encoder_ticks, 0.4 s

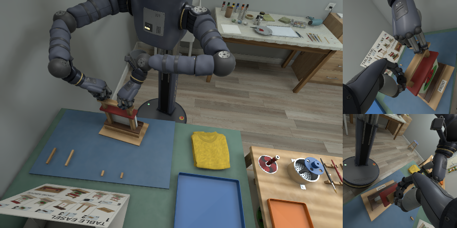R joints 85 21 -91 65 123 -85 -90, 538 -60 294, 0 -1 -100, -66 75 -1, 20, tips 16 30 124, 23 63 124, 5 65 125, -10 40 61, -21 40 55. L joints 88 40 -99 116 50 -64 67, 516 79 294, 0 0 -100, -94 34 0, 20, tips 16 -30 124, 25 -65 125, 7 -66 124, -10 -41 60, -21 -40 55. Torso joints 788. Base. Camera 920 458 922, -57 -22 -80, -43 90 6
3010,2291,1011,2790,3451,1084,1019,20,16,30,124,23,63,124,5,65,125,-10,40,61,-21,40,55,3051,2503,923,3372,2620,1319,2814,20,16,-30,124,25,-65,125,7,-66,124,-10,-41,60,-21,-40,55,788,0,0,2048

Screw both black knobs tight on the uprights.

3033,2427,970,3009,3380,1384,1436,5,16,46,119,23,58,123,5,55,121,-10,41,58,-21,41,52,3097,2543,875,3274,2973,1566,2176,6,17,-50,117,22,-55,122,5,-54,121,-10,-41,58,-21,-40,52,786,0,0,2048
